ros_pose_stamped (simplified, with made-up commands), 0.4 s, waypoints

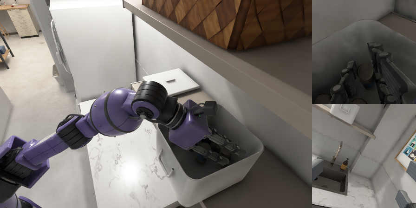R 297 -270 20, 83 55 -8, 55 -78 28, 128. L 821 335 99, 82 17 -55, 24 -97 6, 27. Camera 733 18 476, -26 72 -65, 94 35 1
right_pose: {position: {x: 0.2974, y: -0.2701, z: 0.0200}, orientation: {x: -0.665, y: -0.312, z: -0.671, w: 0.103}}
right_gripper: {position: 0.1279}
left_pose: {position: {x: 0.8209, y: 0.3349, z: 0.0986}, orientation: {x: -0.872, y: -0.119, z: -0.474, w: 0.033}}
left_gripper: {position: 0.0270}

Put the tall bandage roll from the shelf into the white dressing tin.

right_pose: {position: {x: 0.2975, y: -0.2703, z: 0.0200}, orientation: {x: -0.665, y: -0.311, z: -0.671, w: 0.103}}
left_pose: {position: {x: 0.8157, y: 0.3309, z: 0.0823}, orientation: {x: -0.889, y: -0.116, z: -0.442, w: 0.028}}
left_gripper: {position: 0.0259}
